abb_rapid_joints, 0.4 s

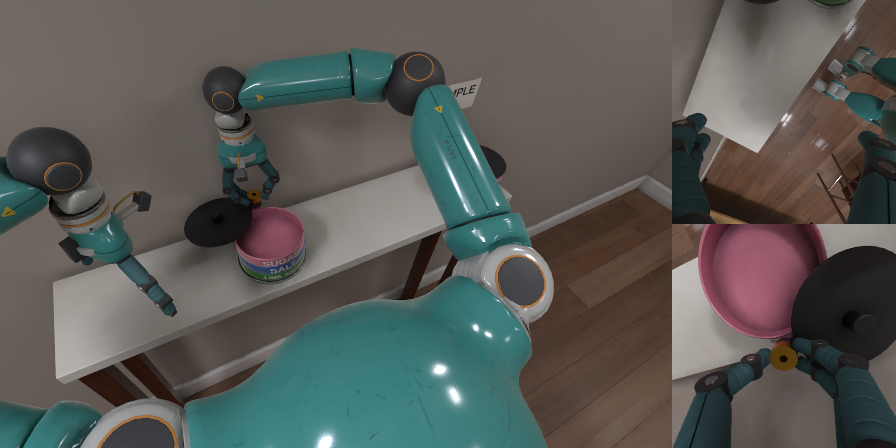R joints 143 41 -99 82 -61 85 171, 518 -20 110, -3 -7 -100, 28 96 -8, 22, tips 0 -21 145, 12 17 146, -12 19 146. L joints 118 88 -58 128 -62 101 -78, 373 227 151, 0 1 -100, -87 -50 0, 126, tips 0 88 137, 12 -87 138, -12 -87 138. Torso joints 372. Base. Camera -36 116 651, 56 -35 -75, -47 -88 6
T_ROB_R: MoveAbsJ [142.6,41.1,-99.3,82.3,-60.5,85.5,171.5], vmax, fine, tool0;
T_ROB_R: g_MoveTo 21.9;
T_ROB_R: Set_thumb [0.0,-21.0,145.5];
T_ROB_R: Set_index [11.5,17.3,145.8];
T_ROB_R: Set_middle [-11.5,18.5,146.1];
T_ROB_L: MoveAbsJ [118.3,87.5,-58.5,127.7,-62.3,101.2,-78.1], vmax, fine, tool0;
T_ROB_L: g_MoveTo 126.1;
T_ROB_L: Set_thumb [0.0,88.1,136.9];
T_ROB_L: Set_index [11.5,-86.8,138.1];
T_ROB_L: Set_middle [-11.5,-86.8,138.2];
Set_torso [372.1];
Set_base [0.0,0.0,0.0];

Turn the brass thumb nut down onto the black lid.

T_ROB_R: MoveAbsJ [141.2,41.9,-96.6,84.3,-64.5,85.6,145.1], vmax, fine, tool0;
T_ROB_R: g_MoveTo 29.2;
T_ROB_R: Set_thumb [0.0,-25.0,145.6];
T_ROB_R: Set_index [11.5,20.6,146.0];
T_ROB_R: Set_middle [-11.5,22.5,146.1];
T_ROB_L: MoveAbsJ [118.2,87.6,-58.5,127.7,-62.4,101.1,-78.1], vmax, fine, tool0;
T_ROB_L: Set_thumb [0.0,88.1,136.7];
T_ROB_L: Set_index [11.5,-86.9,138.0];
T_ROB_L: Set_middle [-11.5,-86.9,138.1];
